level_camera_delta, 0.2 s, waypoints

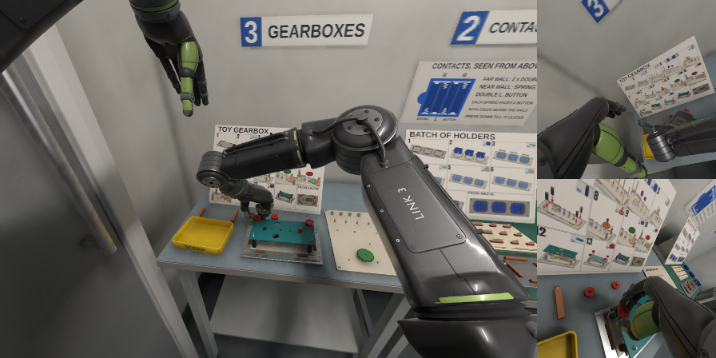R -34 384 448, 3 100 0, 82 -2 57, 18, tips 16 30 124, 24 63 124, 6 63 125, -10 40 61, -21 39 55. L -138 58 389, 0 100 -1, 10 -1 -100, 96, tips 15 12 123, 21 -106 124, 4 -106 125, -13 -107 122, -28 -104 102. Base. Camera 445, 0 50 87, 100 0 0

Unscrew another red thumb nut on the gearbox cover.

R502502500497405501485t500517494i499494499m500493497r500501496l500501497 L501500501500500500500 B500500500
